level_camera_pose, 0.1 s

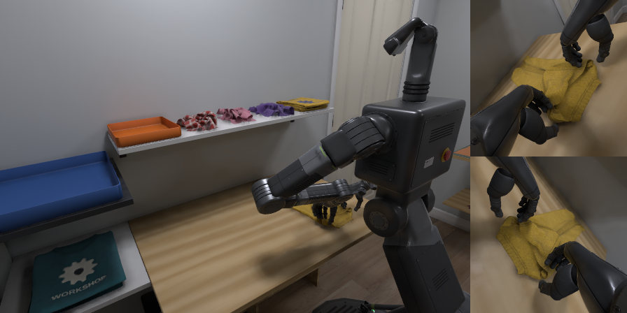R 507 676 1062, 0 100 0, -86 0 51, 33, tips 15 23 124, 21 71 125, 4 71 125, -12 71 122, -28 73 109. L 370 674 972, 0 100 0, 16 0 -99, 33, tips 15 -23 124, 21 -71 126, 4 -71 126, -13 -72 122, -28 -74 109. Base. Camera 1493, -2 35 94, 100 5 0
R627669516500600500414500551033t500500500i500500500m500500500r500500500l500500500 L592668493500600500516500401033t500500500i500500500m500500500r500500500l500500500 B500500500

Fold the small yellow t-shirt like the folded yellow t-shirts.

R627670516500600500414500551033 L592670494500600500516500401033
